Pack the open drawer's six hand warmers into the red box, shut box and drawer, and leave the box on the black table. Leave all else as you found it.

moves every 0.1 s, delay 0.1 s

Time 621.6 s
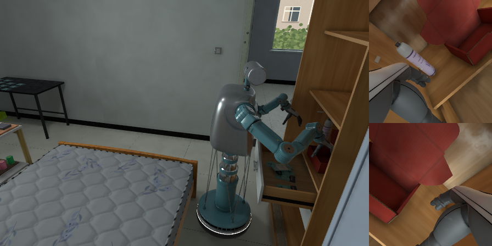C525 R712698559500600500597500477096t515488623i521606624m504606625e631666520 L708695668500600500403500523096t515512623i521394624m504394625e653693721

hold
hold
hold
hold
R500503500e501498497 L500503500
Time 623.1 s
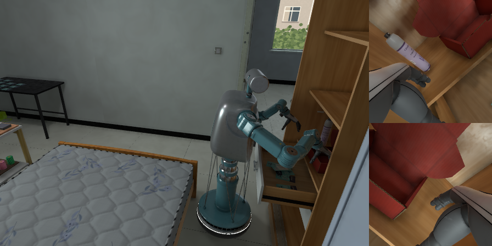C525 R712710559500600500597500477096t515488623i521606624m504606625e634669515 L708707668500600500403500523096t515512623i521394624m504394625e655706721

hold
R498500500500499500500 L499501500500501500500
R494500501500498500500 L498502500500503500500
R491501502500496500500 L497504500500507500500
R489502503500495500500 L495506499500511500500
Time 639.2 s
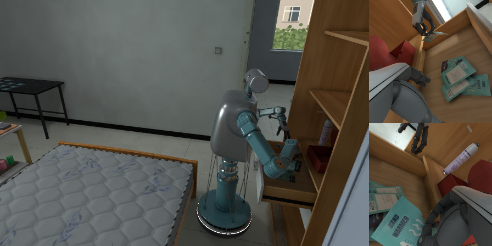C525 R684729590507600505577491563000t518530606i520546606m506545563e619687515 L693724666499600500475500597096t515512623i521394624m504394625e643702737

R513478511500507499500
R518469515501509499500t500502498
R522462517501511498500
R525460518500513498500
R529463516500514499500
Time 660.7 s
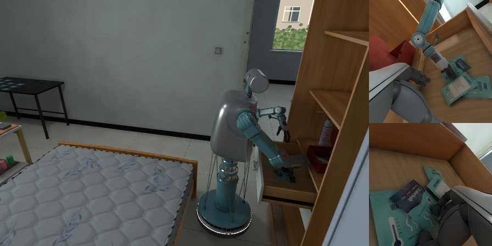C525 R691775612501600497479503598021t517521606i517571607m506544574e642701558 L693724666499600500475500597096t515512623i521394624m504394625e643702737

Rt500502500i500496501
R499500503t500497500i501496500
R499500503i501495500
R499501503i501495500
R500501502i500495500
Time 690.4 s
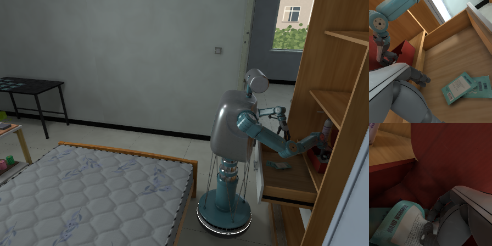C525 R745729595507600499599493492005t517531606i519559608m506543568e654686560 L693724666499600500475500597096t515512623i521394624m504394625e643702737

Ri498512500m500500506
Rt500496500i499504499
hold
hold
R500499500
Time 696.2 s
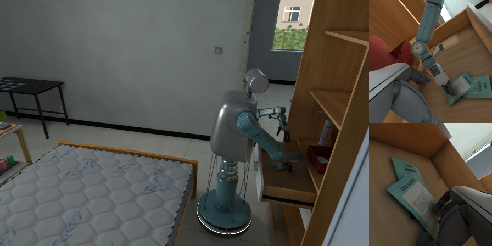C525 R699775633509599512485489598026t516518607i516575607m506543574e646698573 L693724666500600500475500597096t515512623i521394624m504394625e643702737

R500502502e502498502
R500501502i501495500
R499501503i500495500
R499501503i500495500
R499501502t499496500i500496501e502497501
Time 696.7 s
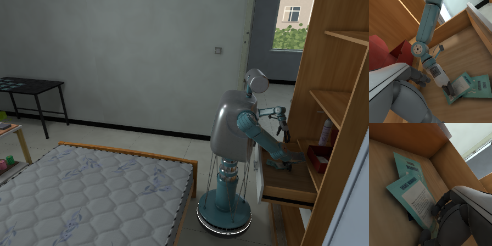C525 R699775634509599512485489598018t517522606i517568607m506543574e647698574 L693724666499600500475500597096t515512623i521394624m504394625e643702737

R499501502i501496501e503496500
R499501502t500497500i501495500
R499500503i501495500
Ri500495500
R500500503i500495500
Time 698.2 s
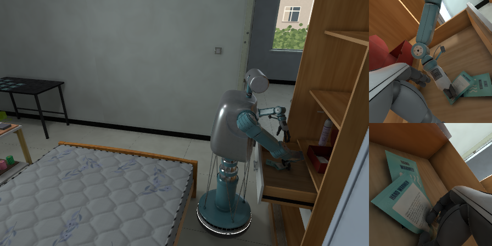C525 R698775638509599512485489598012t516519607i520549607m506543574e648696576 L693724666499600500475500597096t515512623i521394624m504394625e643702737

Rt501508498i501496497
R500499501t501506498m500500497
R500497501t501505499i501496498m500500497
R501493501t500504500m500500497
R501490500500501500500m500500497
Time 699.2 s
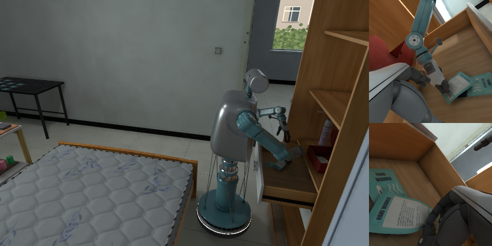C525 R698761636509599510501490599000t517530606i520545605m506543565e649693559 L693724666499600500475500597096t515512623i521394624m504394625e643702737

R493464482501517503500m500501498
R492464480501518503500m500501499
R491465479501518504500m500501499
R492465478501518504500
R493466478501517503500
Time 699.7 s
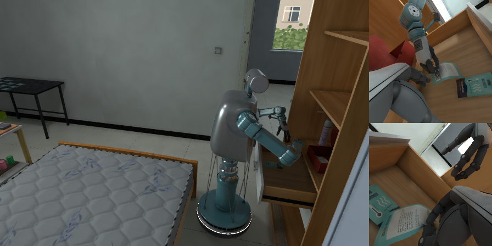C525 R694742625507599508533490594000t517531606i520545605m506545563e647684538 L693724666499600500475500597096t515512623i521394624m504394625e643702737

R493468480500516503500
R494472482500515503500t501502499
R495479487500511502500
R497487492500507502500
R499494496
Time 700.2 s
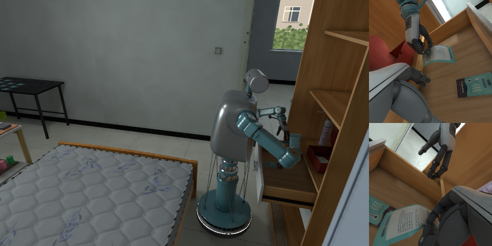C525 R691729617506600507554491583000t517532606i520545606m506545563e642680529 L693724666499600500475500597096t515512623i521394624m504394625e643702737

hold
hold
hold
hold
hold
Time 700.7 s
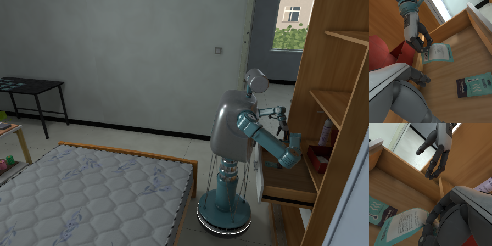C525 R691729616505600507555491583000t517532606i520545606m506545563e642680529 L693724666499600500475500597096t515512623i521394624m504394625e643702737

hold
hold
hold
hold
hold
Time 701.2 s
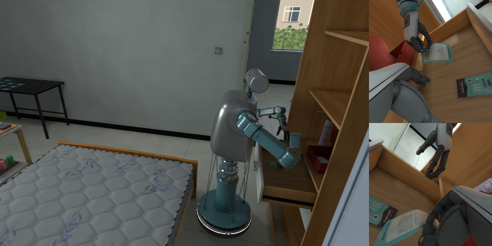C525 R691729616505600507555491583000t518532606i520546606m506545563e642680529 L693724666499600500475500597096t515512623i521394624m504394625e643702737

hold
hold
hold
hold
hold
hold
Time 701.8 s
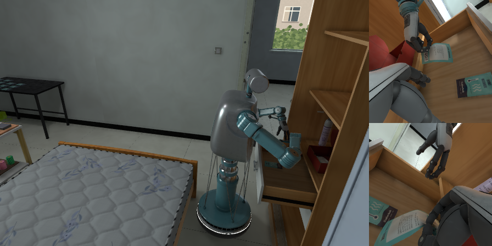C525 R691729616505600507555491583000t518532606i520546606m506545563e642680529 L693724666499600500475500597096t515512623i521394624m504394625e643702737

hold
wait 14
R501494497500503499500
R504486493501506499500
R507474487501510499500e498488489
R510464481501514498500e497484487
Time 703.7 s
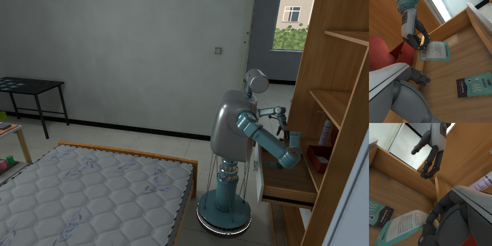C525 R693723613507599507562490578000t518532606i520546606m506545563e641678526 L693725666499600500475500597096t515512623i521394624m504394625e643702737

R511458478502517497500e496483486
R513455477502519497500
R518458478502519498500
R524464480502519498500
R533475484501519497500
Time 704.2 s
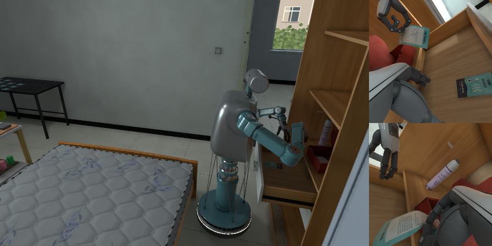C525 R702701602514599507583484553000t518532606i520546606m506545563e641670521 L693724666499600500475500597096t515512623i521394624m504394625e643702737

R542483488501519497500
R549489491502519497500
R551491492502519497500
R550495492501519498500e520495525
R548500492500518499500e520494527
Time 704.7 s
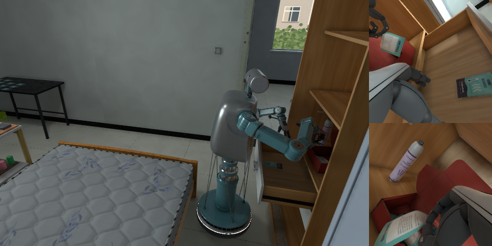C525 R727695596520598504596479520000t518532606i520546606m506545563e650667532 L693724666500600500475500597096t515512623i521394624m504394625e643702737

R541510494500517502500e518497529
R532522495500516506500
R522532496500513508500
R515541497499509508500
R507545497499505506500
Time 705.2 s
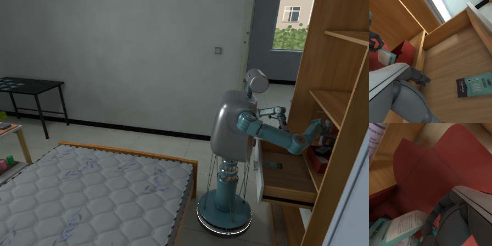C525 R742707593510600500599490494000t518532606i520546606m506545563e658669547 L693724666500600500475500597096t515512623i521394624m504394625e643702737

R501543495
R498538492500501500500
R497532490
R497523493e495508496
R498514496
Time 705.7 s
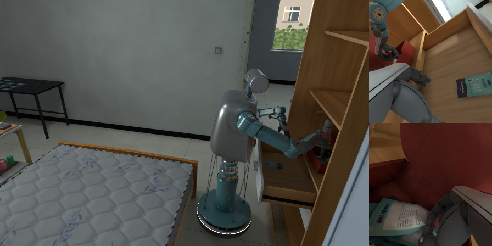C525 R742726589507600499599493492000t518532606i520546606m506545563e655677547 L693724666499600500475500597096t515512623i521394624m504394625e643702737

R499506498t500499499i500504500m500500502
Rt500495501i498516502m500499505
Rt499492501i497520502m500497508
Ri497520502m500499509
hold
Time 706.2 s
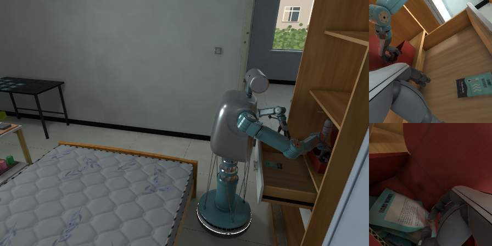C525 R742727589508600499599492492014t517525607i518565608m506543570e655677547 L693724666499600500475500597096t515512623i521394624m504394625e643702737

Rm500501504
hold
hold
R500499500
R500498500
R501498500
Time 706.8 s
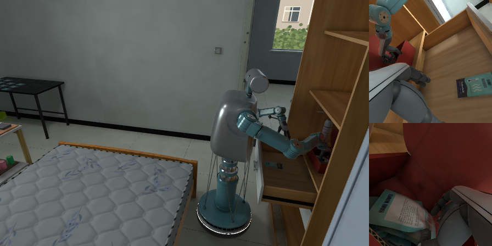C525 R742727589508600499599492492019t517524607i517570608m506544574e655677547 L693724666499600500475500597096t515512623i521394624m504394625e643702737

hold
R500499500
hold
hold
hold
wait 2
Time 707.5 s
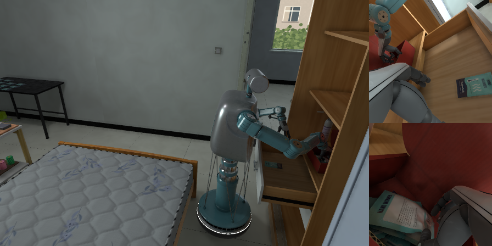C525 R742727589508600499599492492019t517524607i517570608m506544574e655677547 L693724666499600500475500597096t515512623i521394624m504394625e643702737

hold
R499494500t500497500i500502500
R497486500500499500500
R494473501500497500500t499493500i499507499
R491463502500494501500t498489507i498512507
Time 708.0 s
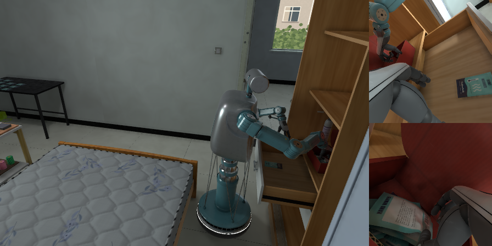C525 R741723588508600499599492493022t517521607i517572608m506544574e655675545 L693724666499600500475500597096t515512623i521394624m504394625e643702737

R483462505499491501500t498486514i498516516
R475466509499489501500t499487516i499512516
R466475514499486502500t501492510e494489481
R459484518499484503500t502499502i501498499e493492482
R458495522499484503500t502509492i501489484e493499487
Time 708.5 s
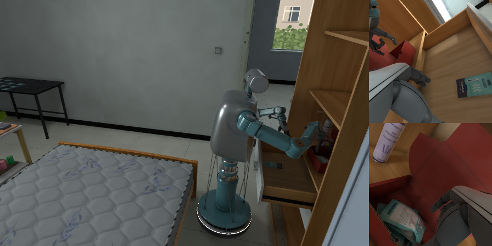C525 R728705593506600499599494513048t516504624i515590625m506544574e652669535 L693725666499600500475500597096t515512623i521394624m504394625e643702737

R460503525499484502500t500512483i501489483e494504493
R464515529499483502500t499510486i501492489e496509499
R468523531499483502500t498501497i500501502m500500499e498512504
R470528532499484503500t499498499i500500499m499500500
R471529532499484502500t499497500i499501499
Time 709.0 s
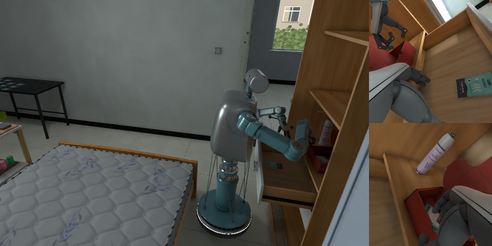C525 R708711608503600498590498543031t516516611i516578612m506544574e650674535 L693725666499600500475500597096t515512623i521394624m504394625e643702737

R471529533499483502500t500501498i500498497m500500499
R471530533499483502500t500504499i500496499m501500497
R470529533499484502500t500501498i500499498m501500500
R471529532499484502500t500499500i500501499m500500501
R472530532499484502500t500503498i500498499m500500501
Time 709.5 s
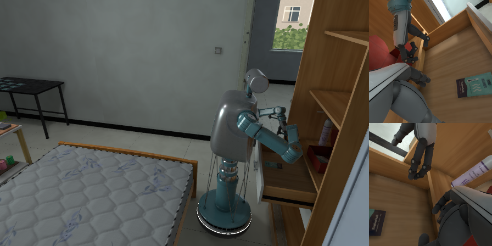C525 R692727626501600496574502568028t516517608i516576608m507544573e650682543 L693724666499600500475500597096t515512623i521394624m504394625e643702737

R474532530499484502500t500500499i500499500m500500501e501512519
R479536526499484502500t500501500i500497499m499500500e500512518
R484541523500485502500t501500499i500501500m500500501e499514519
R490546520500486501500e498514520
R493548517499486501500
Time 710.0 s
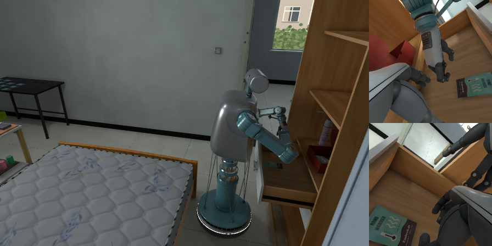C525 R681747640498600494551506586027t516518607i516575607m506544574e650690554 L693725666499600500475500597096t515512623i521394624m504394625e643702737

R494546515499487501500
R495541513500488501500
R497530510500491501500
R498519506500494500500
R499509503
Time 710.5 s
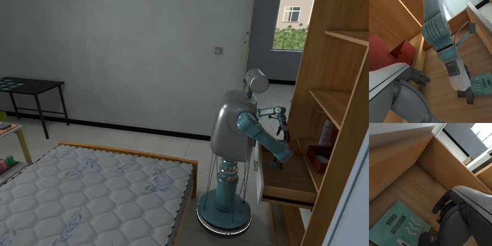C525 R679768647498600492531508595027t516518607i516576608m506544575e649695564 L693724666499600500475500597096t515512623i521394624m504394625e643702737

R499503501
hold
hold
hold
hold
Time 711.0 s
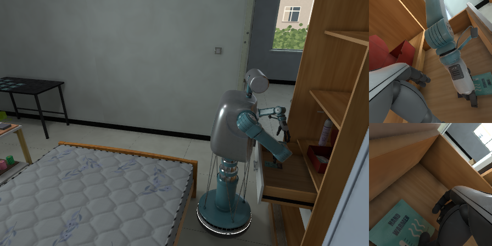C525 R678769648499600493530507595027t516518607i516576608m506544575e649695565 L693724666499600500475500597096t515512623i521394624m504394625e643702737

hold
hold
hold
hold
R500502500
R500504500
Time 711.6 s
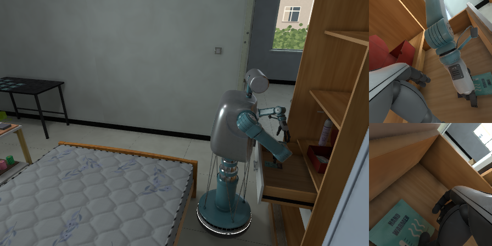C525 R678769647499600493530507595027t516518607i516576608m506544575e649695565 L693724666499600500475500597096t515512623i521394624m504394625e643702737

R500508500
R501510500
R500512501
R500512501
R500509500
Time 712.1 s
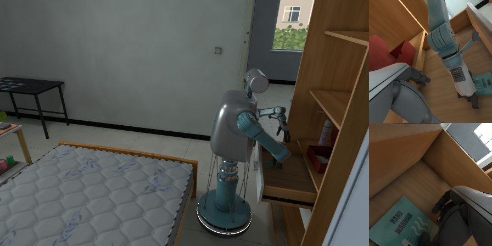C525 R678774648498600493530508595027t516518607i516576608m506544575e647697567 L693724666499600500475500597096t515512623i521394624m504394625e643702737

R500505500500501500500t500503500i500497500
R500503499t500505500i500495500
R499502497
R499501496i501495500
R499501496i501495500
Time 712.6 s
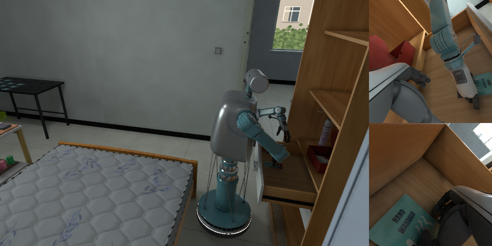C525 R678776647498600493531507595021t516522606i517571607m506544575e647698567 L693724666499600500475500597096t515512623i521394624m504394625e643702737

R499501497
R499501497t500496500i500496500
R499501497i500496500
R499500497i500496501
R499500497i500496501
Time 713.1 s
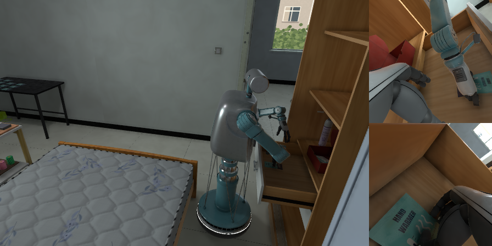C525 R678776646498600493531507595020t516520606i518565607m506544575e646698565 L693724666499600500475500597096t515512623i521394624m504394625e643702737

R500500497i500495500
R500501497i501495500
R499501498i501495500
R499500498i501495500
R499500498i500495500
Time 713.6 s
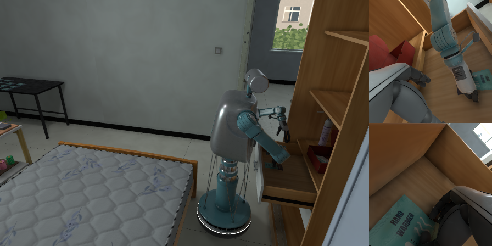C525 R678776645498600493531508595018t516519606i519559608m506544575e646698564 L693724666499600500475500597096t515512623i521394624m504394625e643702737

R499500497i500495500
R499500497i500495500
Ri501495499
R500500498i501495499
Ri501495499
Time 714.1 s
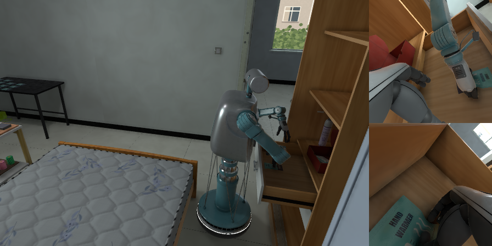C525 R677776643498600493531508595015t516519606i519553608m506544574e646698563 L693724666499600500475500597096t515512623i521394624m504394625e643702737

R500500499i501495499
Rt500503500i500499499m500500499
Rt500506499i500497498m500500497
R500498500t501507499i501496497
R500496500m500500497
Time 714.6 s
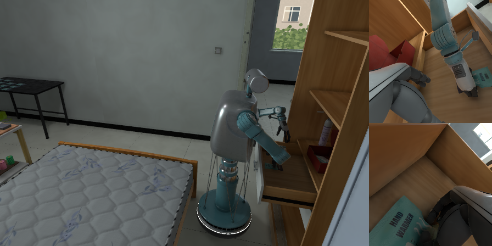C525 R677776643498600493531508595009t516522606i520549607m507544573e646698562 L693724666499600500475500597096t515512623i521394624m504394625e643702737

R500492499t501505499i501495498m500500497
R500488499500501500500t500505499i500496498m500500497
R501481498501504500500m500500497
R501474496502507499500t500503499m500500497e502493485
R503467491502511498500t500503499m500500497
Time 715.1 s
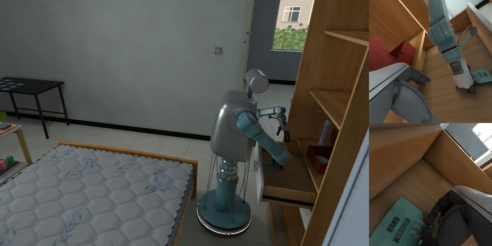C525 R677769642498600494535507594000t517529606i520544605m507544568e647696557 L693724666499600500475500597096t515512623i521394624m504394625e643702737

R505461485503514498500m500500497
R508458477504517498500m500500497
R509458471504518497500
R510459469504518497500m500501498
R510460470504517497500
